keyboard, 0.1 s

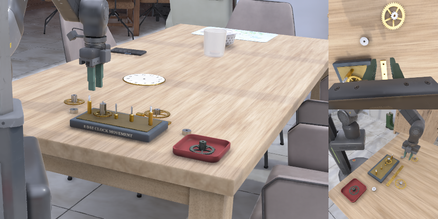R -194 459 1623, 0 100 0, 41 0 91, 32. Base. Camera 1301, 1 31 95, 100 -4 0

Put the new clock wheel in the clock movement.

> a16 f5 w16
